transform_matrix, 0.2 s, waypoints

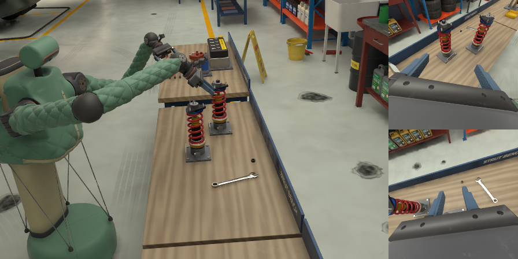R 934 86 1117, 68 18 -71, 26 -97 0, 42. L 587 526 1111, 74 -45 -50, -59 -79 -16, 110. Base. Camera 1389 -1641 1825, -27 85 -45, 96 27 -7
right matrix: 0.684 0.257 0.683 0.934 0.183 -0.966 0.181 0.086 0.706 0.001 -0.708 1.117; gripper: 0.042
left matrix: 0.319 -0.587 0.744 0.587 -0.414 -0.792 -0.448 0.526 0.852 -0.165 -0.496 1.111; gripper: 0.110
base: 0.000 0.000 0.000

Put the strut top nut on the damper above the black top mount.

right matrix: 0.729 0.249 0.637 0.987 0.191 -0.969 0.160 0.083 0.657 0.005 -0.754 1.113; gripper: 0.037
left matrix: 0.319 -0.588 0.743 0.587 -0.415 -0.792 -0.448 0.526 0.852 -0.165 -0.496 1.111
